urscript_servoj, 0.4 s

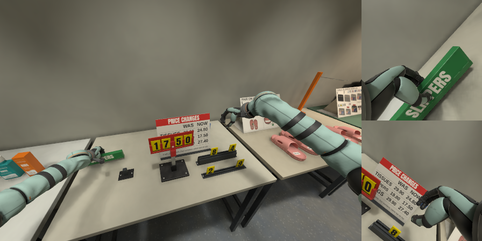R joints 65 60 -38 90 92 -73 49, 605 -215 313, 11 25 -96, 95 24 18, 22, tips 12 22 105, 20 57 105, 6 57 105. L joints 42 59 -48 63 39 -31 61, 628 482 60, 30 8 -95, -92 -24 -31, 15, tips 13 -24 104, 20 -53 105, 5 -52 105. Torso joints 325. Base. Camera 113 1 628, 86 0 -52, 0 -100 0
servoj([1.1265, 1.0420, -0.6672, 1.5708, 1.6061, -1.2690, 0.8538]) # right
rq_move(184) # right
set_thumb([0.012, 0.022, 0.105]) # right
set_index([0.020, 0.057, 0.105]) # right
set_middle([0.006, 0.057, 0.105]) # right
servoj([0.7258, 1.0371, -0.8366, 1.1078, 0.6871, -0.5460, 1.0624]) # left
rq_move(206) # left
set_thumb([0.013, -0.024, 0.104]) # left
set_index([0.020, -0.053, 0.105]) # left
set_middle([0.005, -0.052, 0.105]) # left
set_torso([0.325])
set_base([0.000, 0.000, 0.0000])

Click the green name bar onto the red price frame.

servoj([1.1264, 1.0416, -0.6671, 1.5697, 1.6064, -1.2687, 0.8526]) # right
rq_move(183) # right
servoj([0.7511, 1.1206, -0.7708, 1.4047, 0.7681, -0.8650, 1.2138]) # left
rq_move(253) # left
set_thumb([0.014, -0.037, 0.100]) # left
set_index([0.019, -0.048, 0.103]) # left
set_middle([0.005, -0.044, 0.102]) # left
set_base([0.000, 0.000, -0.0001])
